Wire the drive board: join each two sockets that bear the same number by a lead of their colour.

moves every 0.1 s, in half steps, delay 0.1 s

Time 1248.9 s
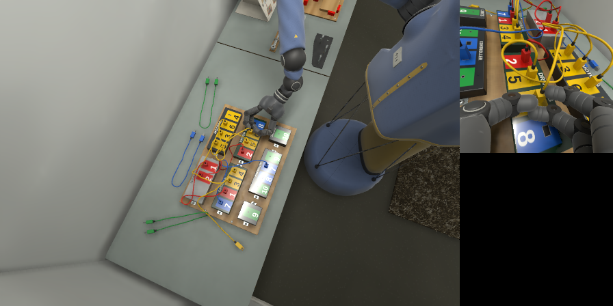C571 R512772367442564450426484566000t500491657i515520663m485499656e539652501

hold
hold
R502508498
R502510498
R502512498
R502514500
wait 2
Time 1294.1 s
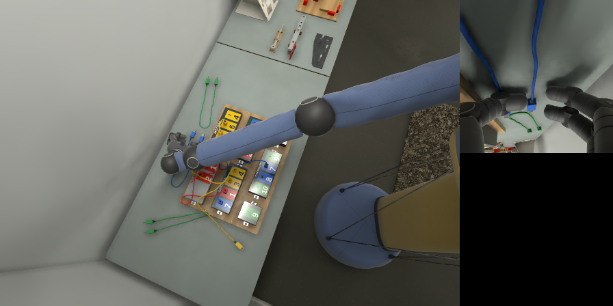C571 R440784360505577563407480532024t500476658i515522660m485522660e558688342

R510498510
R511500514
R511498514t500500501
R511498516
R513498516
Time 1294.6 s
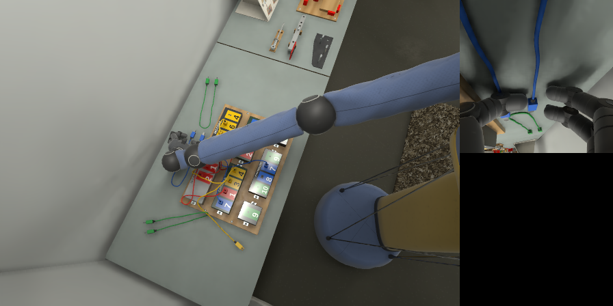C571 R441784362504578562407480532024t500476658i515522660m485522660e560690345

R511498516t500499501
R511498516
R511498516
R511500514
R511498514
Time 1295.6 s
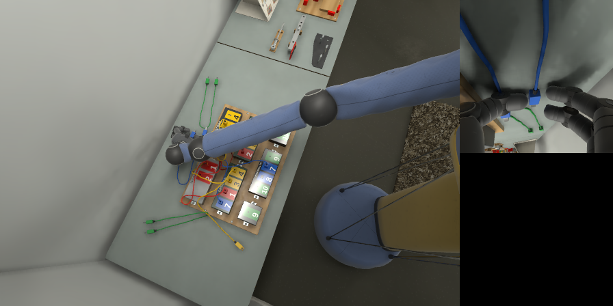C571 R443784368505578562407480532024t500476659i515523660m485522660e563695353

R503502495t500498501
hold
hold
R504502497
R503500495t500505500i500495500m500495500
R503496493
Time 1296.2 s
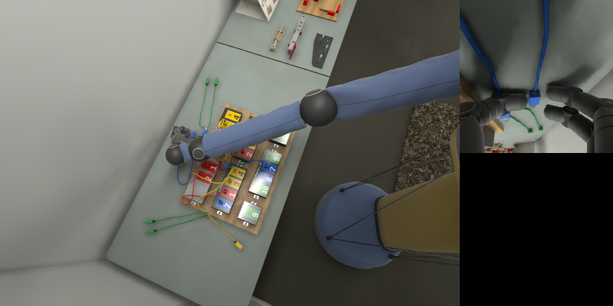C571 R443784368504578562407480531024t500476659i515523660m485522660e563695352

hold
R502496498t500504500i500495500m500495500
Rt500503500i500495500m500495500
Rt500503500i500495500m500495500
Rt500504500i500495500m500495500
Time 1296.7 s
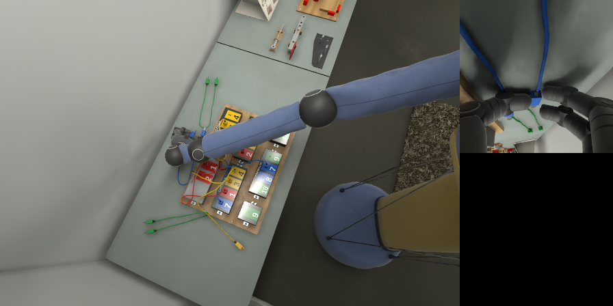C571 R443784367504578563407480532011t500482659i515516660m485515660e563695352

Rt500504500i500495500m500495500
Rt500504500i500495500m500495500
Rt500499499i500500501m500495500
Ri500501500m500495500
Ri500501500m500495500
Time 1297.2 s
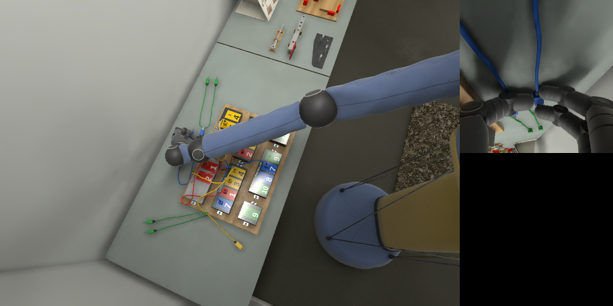C571 R443784367504578563407479532003t500485659i515513660m485508660e563695352

Rt500501500i500499500m500500499
Rt500504499i500497499m500499499
Rt500507497i500494498m500497497
R504494499t500512493i500490495m500492495
R504490499t500516490i500485492m500488492
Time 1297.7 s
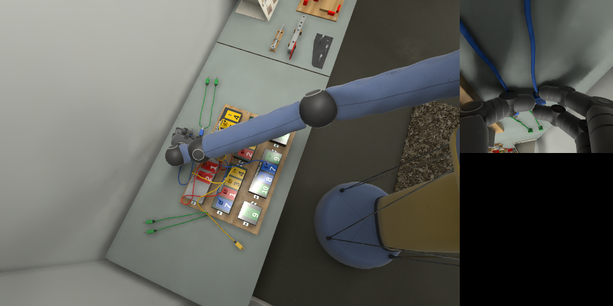C571 R443784367504578563407479532000t500488657i515512659m485504658e563695352

R504486499i500486493m500490494
R504484501t500511494i500491496
R504482499t500510495i500493498m500490496
R504480497t500511494i500493497m500489495
R504474497t500512493i500492496m500488494
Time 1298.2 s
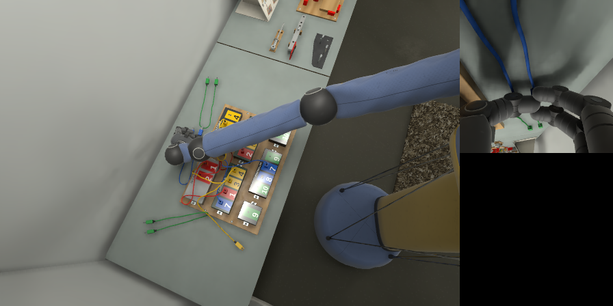C571 R443781367504578563407479532000t500494655i515504656m485502657e564696354

R504468499t500513492i500491495m500491494
R502460500m500491494
R504460499t500509495i500494497m500494496
R502470500t500504497i500497499m500497498
R504486497t500501499i500500501m500500499
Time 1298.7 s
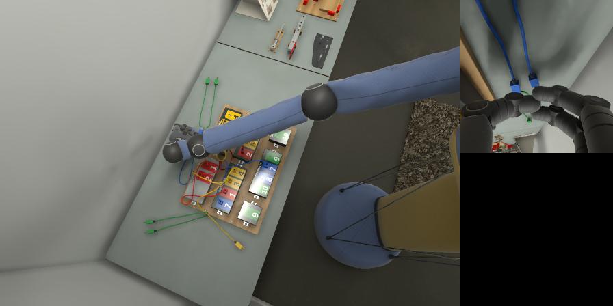C571 R443773367504578563407479532000t500494655i515504657m485502658e565696359

Rt500498500i500502501m500502500
Rt500496502i500504502m500504502
R502498498
R501508496499486496500t500494502i500506502m500506502
R501518494499470494500t500489501i500511501m500512501
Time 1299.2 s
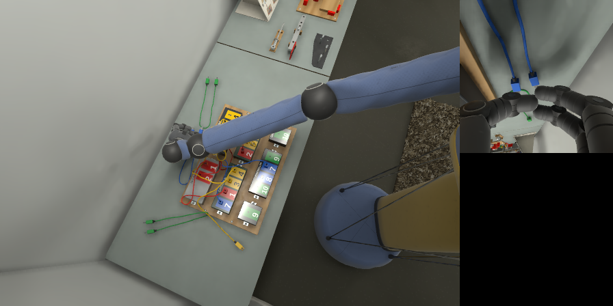C571 R443773367504578563407480531000t500490657i515507659m485506659e565696359

R501524494499472496500t500486501i500515501m500516501
R499520494500484498500m500514500
R499510494m500508500
hold
hold
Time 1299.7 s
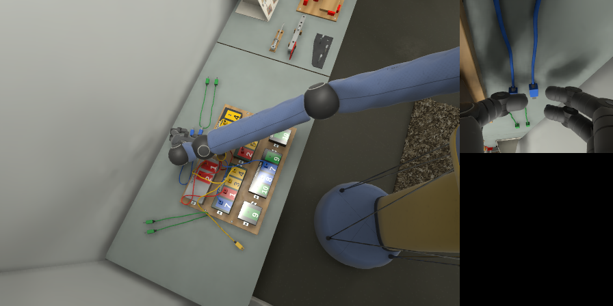C571 R442779366496578562403483515024t500476658i515522660m485523660e568699361

hold
hold
hold
R500508490
R496518482
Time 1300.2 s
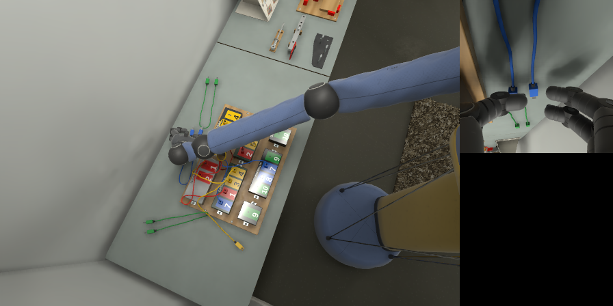C571 R442779366496578562403483516025t500475658i515523660m485523660e568700362

R496518480500500502500
R497512486
R502508491
R504504497
R506502507
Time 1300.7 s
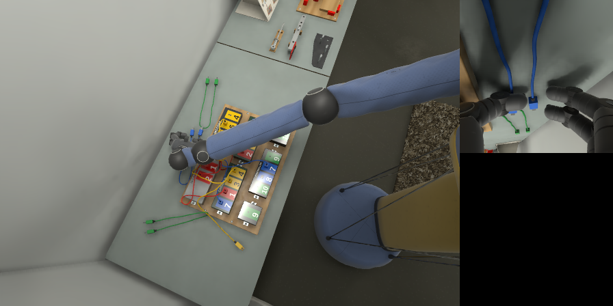C571 R441784363496578562403482516025t500475658i515523660m485523660e566699356

R505498513
R506498517t500501500
R508496517
R507496515
R507496515
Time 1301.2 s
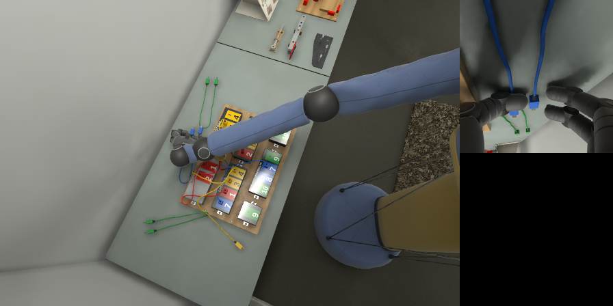C571 R442784367496578562403482516024t500476658i515523660m485523660e567699359

R507496515
R508496517
R508496517
R507496515
R505496503t500499500
